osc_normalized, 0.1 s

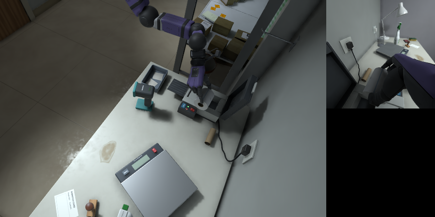R 198 663 933, 3 60 -80, 100 -5 0, 46, tips 16 1 122, 15 90 122, 7 33 70, -8 29 64, -17 31 56. Base. Camera 796 672 1676, -50 -16 -85, -46 88 10

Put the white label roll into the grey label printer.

[-0.095, 0.051, -0.029, 0.001, 0.000, 0.021, 0.34, 0.000, 0.000, 0.000, 0.000, 0.000, 0.000, 0.000, 0.000, 0.000, 0.000, 0.000, 0.000, 0.000, 0.000, 0.000, 0.000, 0.000, 0.000]
